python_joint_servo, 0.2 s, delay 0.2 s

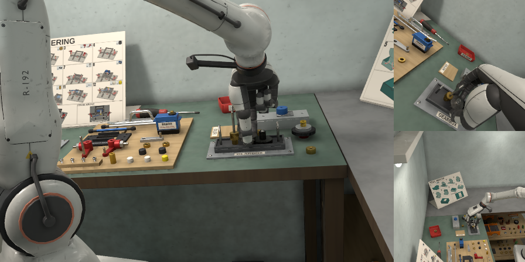R joints 36 3 117 31 48 -89, 541 -211 43, 2 0 -100, 98 19 2, 35, tips 21 37 176, 34 93 178, 8 93 178, -14 61 79, -31 59 72. Torso joints 409. Base. Camera -377 -433 400, 88 33 -34, 31 -94 -11
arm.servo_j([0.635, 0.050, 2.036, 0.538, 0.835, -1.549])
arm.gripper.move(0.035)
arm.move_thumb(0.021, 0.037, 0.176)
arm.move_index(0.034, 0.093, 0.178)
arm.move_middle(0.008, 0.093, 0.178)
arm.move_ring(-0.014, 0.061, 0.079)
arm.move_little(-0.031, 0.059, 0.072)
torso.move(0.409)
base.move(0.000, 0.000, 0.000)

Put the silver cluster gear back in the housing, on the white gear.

arm.servo_j([0.635, 0.050, 2.033, 0.535, 0.838, -1.547])
arm.gripper.move(0.043)
arm.move_thumb(0.021, 0.032, 0.177)
arm.move_index(0.034, 0.098, 0.178)
arm.move_middle(0.008, 0.099, 0.178)
arm.move_ring(-0.014, 0.061, 0.080)
arm.move_little(-0.030, 0.059, 0.072)
